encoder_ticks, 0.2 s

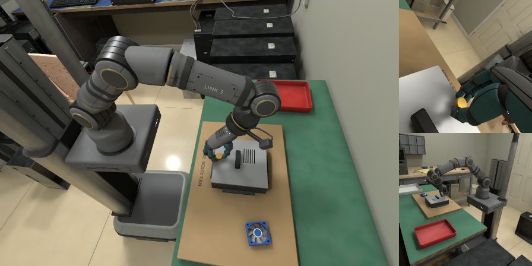R joints 15 40 12 73 -18 104 165, 448 -101 77, 0 0 -100, -98 -22 0, 15, tips 13 25 105, 20 52 106, 6 54 105. Torso joints 511. Base. Camera 474 -395 574, -15 60 -79, 99 10 -11
2220,2506,2180,2873,1844,3230,3924,15,13,25,105,20,52,106,6,54,105,511,0,0,2048

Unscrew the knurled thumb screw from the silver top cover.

2200,2438,2204,2987,1721,3138,3746,0,14,36,101,19,47,104,5,45,102,511,0,0,2048
